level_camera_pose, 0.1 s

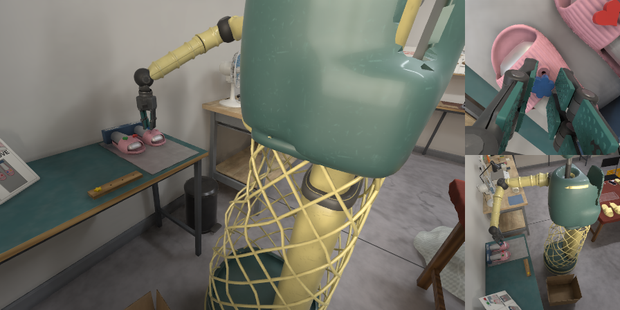R -401 403 1068, 0 100 0, -100 0 10, 22. Base. Camera 1289, 3 46 89, 100 -7 0
R400601517500600500400500510022 B500500500

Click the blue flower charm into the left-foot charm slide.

R400602515500600500400500509000
